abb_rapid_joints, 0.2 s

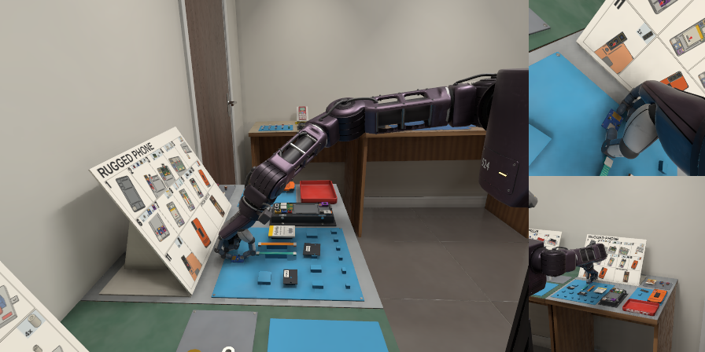R joints 86 8 -113 63 67 -50 65, 620 16 4, -11 -2 -99, 99 10 -11, 14, tips 14 20 91, 14 57 92, 6 37 57, -8 35 51, -18 34 46. Torso joints 617. Base. Camera 432 606 411, 18 -93 -32, -98 -18 -4
MoveAbsJ [85.7,8.3,-113.1,62.9,67.0,-49.9,64.7], vmax, fine, tool0;
g_MoveTo 14.3;
Set_thumb [14.0,19.9,91.1];
Set_index [14.2,57.0,91.7];
Set_middle [5.7,36.6,56.7];
Set_ring [-8.0,35.0,50.6];
Set_little [-17.6,34.0,46.0];
Set_torso [617.3];
Set_base [0.0,0.0,0.0];

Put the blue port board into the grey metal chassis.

MoveAbsJ [88.1,10.3,-112.3,66.9,67.4,-51.9,65.3], vmax, fine, tool0;
g_MoveTo 0.0;
Set_thumb [13.9,22.1,90.3];
Set_index [14.2,53.1,90.3];
Set_middle [5.7,36.6,56.6];
Set_ring [-8.1,35.1,50.3];
Set_little [-17.2,34.0,46.0];
Set_base [-0.2,-0.1,0.0];
